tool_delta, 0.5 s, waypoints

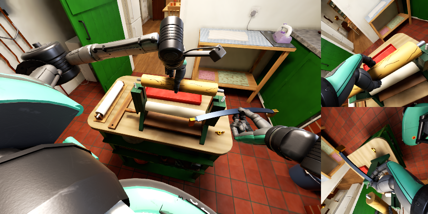R 257 312 244, -9 8 99, 0 100 -9, 0, tips 16 41 124, 24 56 126, 6 56 125, -10 43 56, -22 42 51. L 60 292 364, -1 100 -1, -25 -1 -97, 39, tips 15 -19 124, 24 -73 126, 7 -73 126, -10 -42 56, -22 -41 51. Base. Head 32 47. Camera 560, -1 75 66, 100 2 0

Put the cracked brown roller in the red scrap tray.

R500499499500500500499t501505498i499495498m500495498r500499500l500500500 L497483501498501499485t503468491i498518496m499516494r500500500l501501500 B500500500
